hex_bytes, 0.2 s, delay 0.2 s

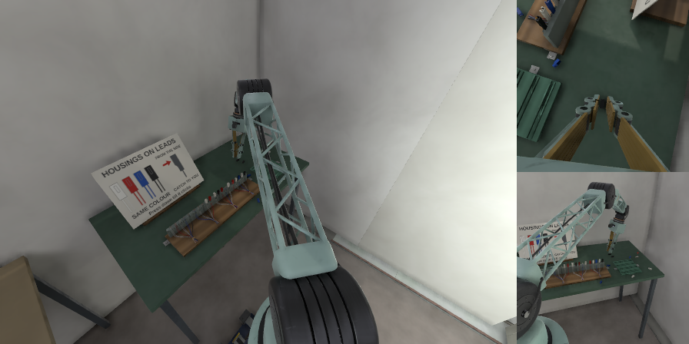R -138 767 1087, -13 96 -24, -88 0 48, 19. Camera 820, 0 65 76, 100 0 0

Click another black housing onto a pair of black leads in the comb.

7F67FE825800800800E46
